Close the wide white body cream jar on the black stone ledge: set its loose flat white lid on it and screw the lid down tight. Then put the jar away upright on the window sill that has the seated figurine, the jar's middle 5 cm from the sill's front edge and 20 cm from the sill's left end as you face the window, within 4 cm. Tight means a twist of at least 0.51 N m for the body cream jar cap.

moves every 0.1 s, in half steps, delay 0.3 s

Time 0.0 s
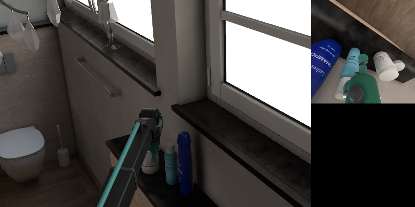C523 R484724626500600500406500534040e478680602

hold
R489494505500490500500
R469486515500476500500
R446476527500458500500
R427470538500442500500
R423476553500428500500
R433488568500418500500
R455508582500416500500
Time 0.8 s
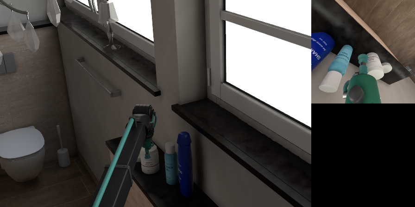C523 R474720631500600500400500506040e469676607

R474528593500416500500
R485540599500414500500
R493546599500414500500
R494546601500414500500
R494548601500414500500
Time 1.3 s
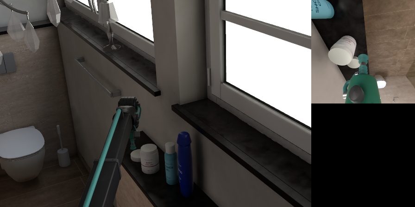C523 R462723653500600500424500435040e459678629

R492552595500418500500
R489556584501426502500
R490554564501442502500
R491544539500462500500
R494530519500478500500
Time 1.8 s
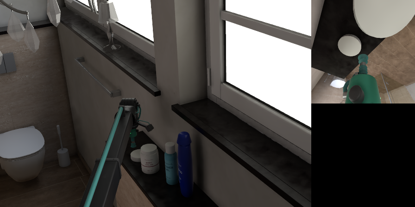C523 R460737679500600500489500401040e457690654

R497512507
hold
hold
hold
hold
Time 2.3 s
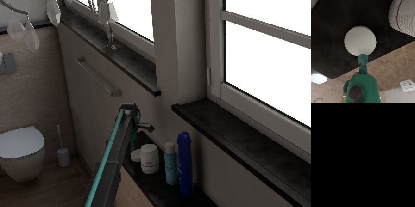C523 R459743684500600500508500400040e456696660

R500512500
R500524500500500500460
R500526500
R500520500
R502516499
R500512500
R500508500
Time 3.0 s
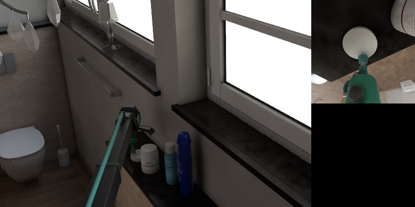C523 R459747684500600500508500400040e456701660

R500500500
R500480500
R500460500
R500450500
R500454500
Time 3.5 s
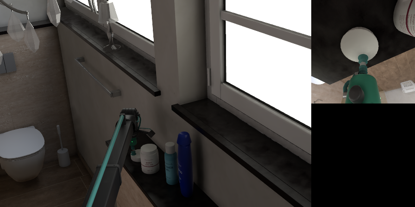C523 R459749684500600500507500400000e456700660

R501472502
hold
hold
hold
R503480490502484499500
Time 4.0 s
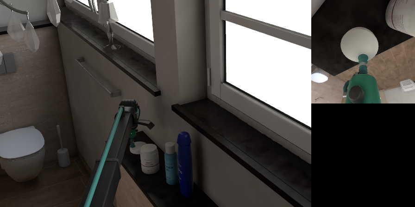C523 R459739684500600500507500400000e456692660

R508456480502468499500
R514428465500452500500
R518412457500442500500
R520420459500448500500
R521434460499456498500
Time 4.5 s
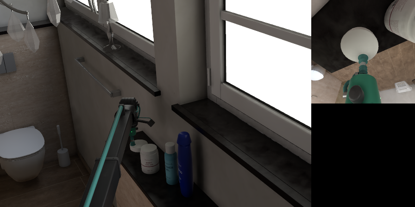C523 R460733682500600500523500403000e458685656

R524464455499462498500
R529486442500460500500
R539502425500448500500
R546506417500436500500
R541508431500444500500
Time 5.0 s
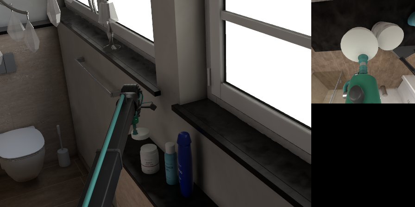C523 R466716670500600500562500422000e463672643

R530506449500458500500
R517504475500478500500
hold
hold
R498500501
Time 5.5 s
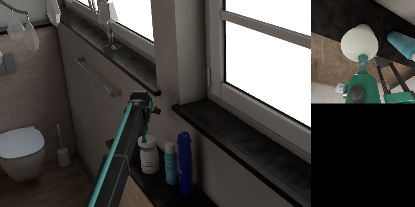C523 R475718652500600500590500457000e471674628

R499502498
R500514500
R500526500
R500530500
R500526500
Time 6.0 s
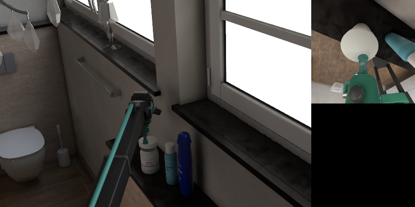C523 R476718652500600500591500458000e471675628

R500522500
R500522500
R501522502
R502530503
R501538504
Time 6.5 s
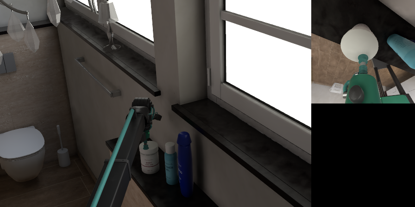C523 R475725652500600500591500458000e471680628

R502538506
R502534506
hold
hold
R497528507500520500500
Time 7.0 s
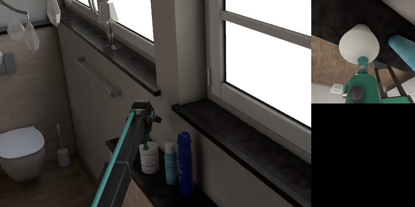C523 R475727652500600500591500458000e471683628

R493526510500546500500
R488526514500574500500
R487526519498592501500
R489526523498600501500
R493526525500602500500
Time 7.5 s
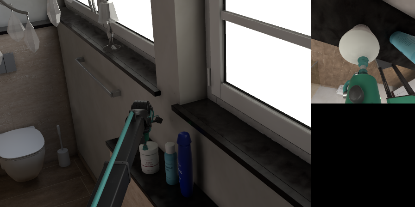C523 R474727653500600501579500439000e469683629

R496526525500602500500
R500526527498604501500
R504526526498608501500
R509528526500606500500
R515528524500608500500
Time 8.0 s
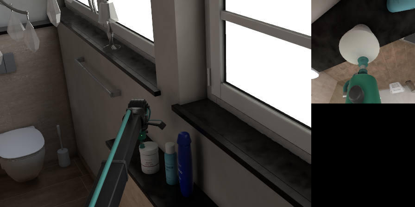C523 R471727658500600501500501400000e467683635

R518528522500608500500
R520528518498610501500
R524528512498608501500
R526528508500608500500
R527528503500608500500
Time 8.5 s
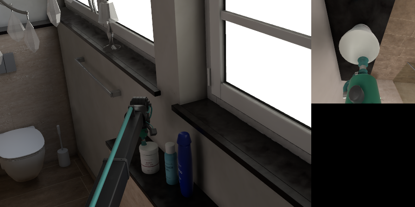C523 R474727664500600501417501444000e470683640

R526530498498608501500
R525532494498610501500
R523536491500610500500
R521540488500610500500
R517542485498604501500
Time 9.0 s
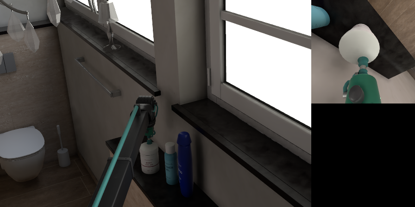C523 R480728664500600501407500537000e476683640

R512542486498590501500
R508542487498576501500
R506542491498562501500
R503542490498556501500
R501542492500554500500
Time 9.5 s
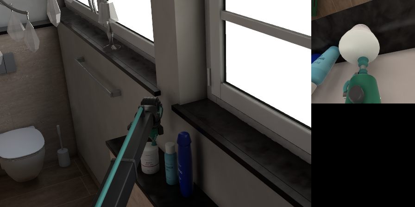C523 R484728660500600501472499596000e479683636

R500542493498554501500
R499542491498554501500
R496542491498556501500
R495542489498558501500
R493542490498556501500
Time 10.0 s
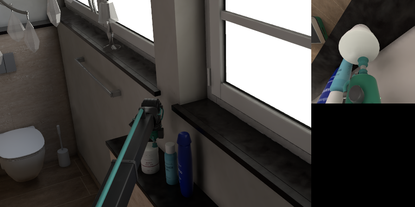C523 R485728657500600501521499598000e479683633

R490542490498556501500
R487542492498556501500
R485540493498558501500
R484540495498558501500
R480540497497556500500
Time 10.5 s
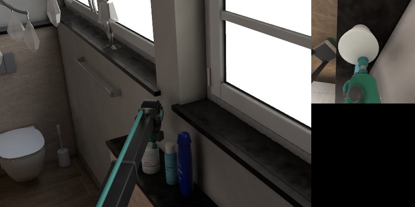C523 R484728654500600501565499576000e479683630

R479540498497556500500
R478540501500556500500
R481540504500556500500
R482540506498556501500
R485540506498540501500
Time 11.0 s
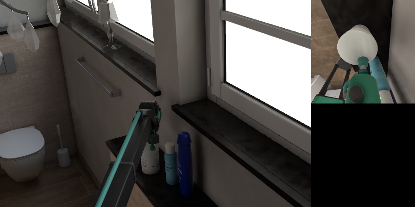C523 R482728652500600501593500536000e476684628

R492540506498520501500
hold
hold
R498524504
R498504501
